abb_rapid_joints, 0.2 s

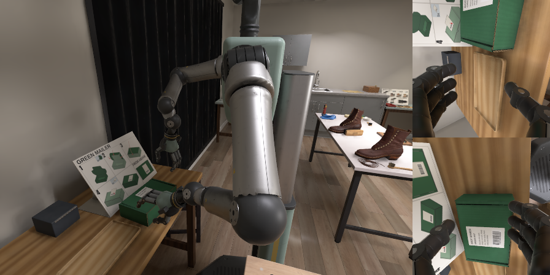R joints 80 27 -113 117 -71 -32 15, 412 -122 180, 20 -5 -98, -94 28 -20, 77, tips 0 -48 145, 23 47 147, 0 46 147, -23 47 147. L joints -9 53 -64 117 39 -28 30, 393 177 131, 78 -23 -58, -56 18 -81, 69, tips 0 43 145, 23 -43 146, 0 -44 146, -23 -43 147. Torso joints 923. Base. Camera 115 808 688, 9 -93 -36, -99 -11 1
T_ROB_R: MoveAbsJ [79.9,27.4,-113.3,116.8,-71.2,-32.0,15.4], vmax, fine, tool0;
T_ROB_R: g_MoveTo 76.8;
T_ROB_R: Set_thumb [0.0,-48.0,144.8];
T_ROB_R: Set_index [23.0,46.5,147.0];
T_ROB_R: Set_middle [0.0,46.4,146.8];
T_ROB_R: Set_ring [-23.0,46.6,146.8];
T_ROB_L: MoveAbsJ [-8.5,52.5,-64.4,117.4,38.8,-27.8,30.0], vmax, fine, tool0;
T_ROB_L: g_MoveTo 69.4;
T_ROB_L: Set_thumb [0.0,43.4,144.5];
T_ROB_L: Set_index [23.0,-43.4,146.4];
T_ROB_L: Set_middle [0.0,-43.8,146.4];
T_ROB_L: Set_ring [-23.0,-43.0,146.8];
Set_torso [923.0];
Set_base [0.0,0.0,0.0];

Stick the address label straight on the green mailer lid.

T_ROB_R: MoveAbsJ [82.4,33.6,-115.1,124.6,-72.5,-34.7,17.0], vmax, fine, tool0;
T_ROB_R: g_MoveTo 75.9;
T_ROB_R: Set_thumb [0.0,-47.5,144.8];
T_ROB_R: Set_index [23.0,46.9,146.9];
T_ROB_R: Set_middle [0.0,46.1,146.8];
T_ROB_R: Set_ring [-23.0,46.2,146.8];
T_ROB_L: MoveAbsJ [-8.7,53.7,-64.1,118.0,38.6,-27.6,30.6], vmax, fine, tool0;
T_ROB_L: g_MoveTo 70.1;
T_ROB_L: Set_thumb [0.0,44.4,144.5];
T_ROB_L: Set_index [23.0,-43.7,146.4];
T_ROB_L: Set_middle [0.0,-44.1,146.4];
T_ROB_L: Set_ring [-23.0,-43.8,146.7];
Set_base [-0.2,-0.1,0.0];
